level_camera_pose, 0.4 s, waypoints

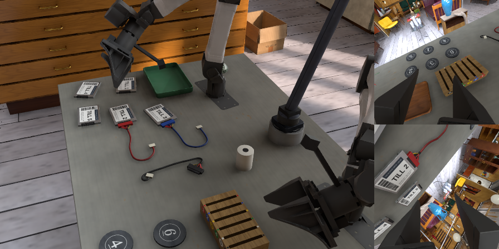R -213 586 987, -49 54 -69, 20 -70 -69, 75. L 161 566 488, -88 45 -13, 10 46 88, 75. Camera 1534, 0 61 80, 100 1 0
R447646497451554431520430431075 L540642372412545487510546588075

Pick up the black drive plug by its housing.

R442648497468566432487426434075 L534641383424560475534570563075
